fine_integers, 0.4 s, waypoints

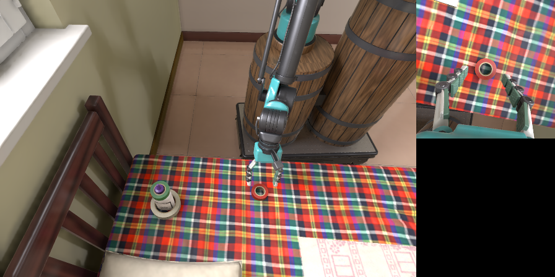R 431 611 70, 2 33 -95, 100 -5 0, 82. Camera 623 991 851, 0 -60 -80, -100 2 -2
43112,61107,7045,-20946,-19962,-3562,8210

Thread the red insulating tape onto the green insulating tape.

43378,62336,2787,-20952,-19960,-3546,8213
